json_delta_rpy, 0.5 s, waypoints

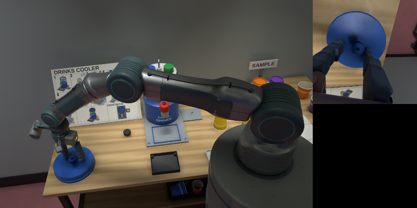R 472 612 65, 5 9 -99, 46 88 10, 55. Base. Camera -355 441 936, 74 -22 -64, -33 -94 -6

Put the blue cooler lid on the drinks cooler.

{"arm": {"position": {"x": -2.6, "y": -3.0, "z": -14.3}, "rotation": {"roll": -0.1, "pitch": 0.3, "yaw": -0.8}}, "base": {"forward": -0.6, "left": 0.9, "turn_left": 0.0}}
